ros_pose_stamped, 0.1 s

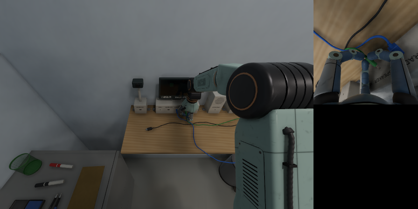R 535 20 22, 6 1 -100, 99 16 6, 9, tips 0 -12 132, 11 6 132, -11 5 132. Base. Head 0 44. Camera 55 210 591, 72 0 -70, 0 -100 0
pose: {position: {x: 0.5347, y: 0.0204, z: 0.0221}, orientation: {x: 0.648, y: 0.761, z: 0.023, w: 0.022}}
gripper: {position: 0.0088}
thumb: {thumb_x: 0.0000, thumb_y: -0.0122, thumb_z: 0.1322}
index: {index_x: 0.0114, index_y: 0.0062, index_z: 0.1325}
middle: {middle_x: -0.0110, middle_y: 0.0049, middle_z: 0.1324}
base: {forward: 0.0000, left: 0.0000, turn_left: 0.000}
head: {pan: 0.001, tilt: 0.769}

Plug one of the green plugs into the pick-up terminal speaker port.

pose: {position: {x: 0.5366, y: 0.0198, z: 0.0209}, orientation: {x: 0.648, y: 0.761, z: 0.023, w: 0.022}}
gripper: {position: 0.0000}
thumb: {thumb_x: 0.0000, thumb_y: -0.0101, thumb_z: 0.1308}
index: {index_x: 0.0067, index_y: 0.0038, index_z: 0.1296}
middle: {middle_x: -0.0061, middle_y: 0.0034, middle_z: 0.1296}
